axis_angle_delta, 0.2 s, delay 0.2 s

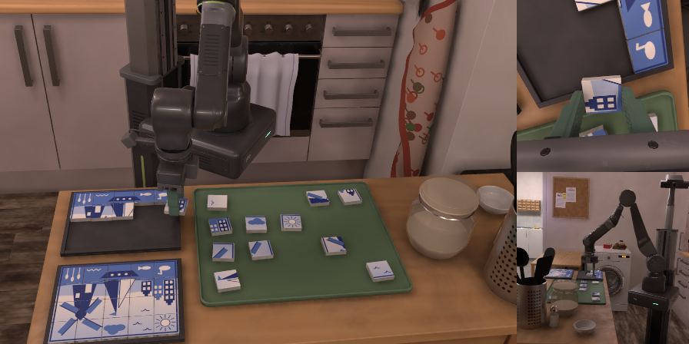R 168 -418 53, -2 4 -100, -35 94 5, 41. Base. Camera 659 -1194 825, -30 74 -60, 91 41 6

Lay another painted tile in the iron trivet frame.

position: -6.2 -1.8 -0.9; rotation: 0.05 -0.01 1.00 11.5; gripper: 3.7
base: 0.0 0.0 0.0
